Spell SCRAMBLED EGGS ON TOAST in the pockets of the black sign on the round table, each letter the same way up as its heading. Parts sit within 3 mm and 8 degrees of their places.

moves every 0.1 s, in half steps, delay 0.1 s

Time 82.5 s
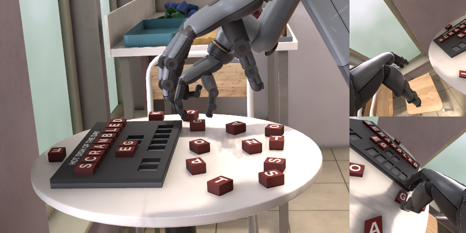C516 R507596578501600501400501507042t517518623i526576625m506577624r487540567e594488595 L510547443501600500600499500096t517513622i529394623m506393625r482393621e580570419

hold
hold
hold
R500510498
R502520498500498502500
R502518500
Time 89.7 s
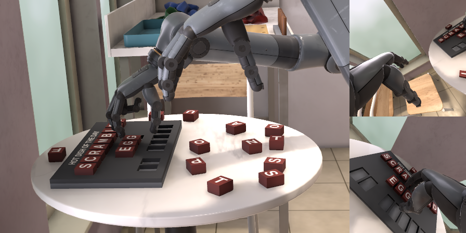C516 R475593541500600502402500481051t516513624i527580625m506581625r487540567e584559563 L510547443501600500600499500096t517513622i529394623m506393625r482393621e580570419

R565500450500400498500
R566500445500396498500e494460542
R566500445498396498500e479468527
R566500445498396498500e467474517
R566498445499394496500e455480507
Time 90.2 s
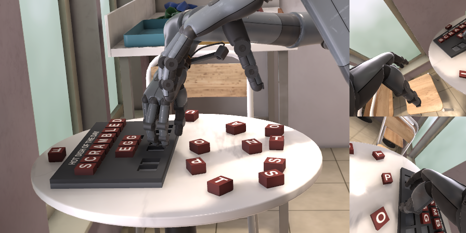C516 R493593527499600501458500409051t516513624i527581625m506581625r487540567e586549576 L510547443501600500600499500096t517513622i529394623m506393625r482393621e580570419

R565498448499396496500
R565500448500396498500
R566500445500396498500
R566500445500396498500
R566500445500396498500e436488476
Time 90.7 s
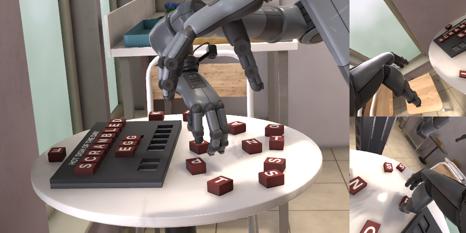C516 R512593512500600500552500415051t516513624i527581625m506581625r487540567e573545575 L510547443501600500600499500096t517513622i529394623m506393625r482393621e580570419

R566498444500396498500e425468481
R566498444502396498500e411446484
R566500445502396500500e401432475
R563502450500402498500e406434462
R553506459500418498500e423450455
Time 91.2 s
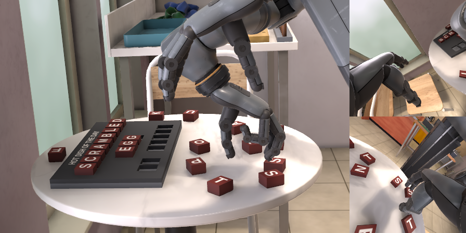C516 R530593498500600500600500496051t516513624i527581625m506581625r487540567e552535570 L510547443501600500600499501096t517513622i529394623m506393625r482393621e580570419

R541512469500438500500e446472456
R525514481500464500500e469488470
R513512491500484498500e484492483
R504508497e491490494
R500506500e493488497
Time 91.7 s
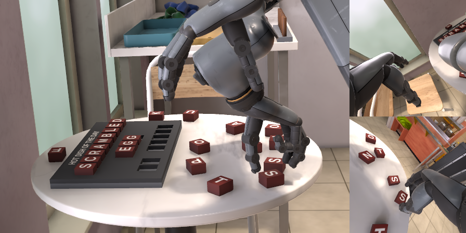C516 R538596492501600500593499537051t516513624i527581625m506581625r487540567e538527560 L510547443501600500600499500096t517513622i529394623m506393625r482393621e580570419

Re496492499
hold
hold
hold
R498512500t500506500i500495500m500495500
R496524499
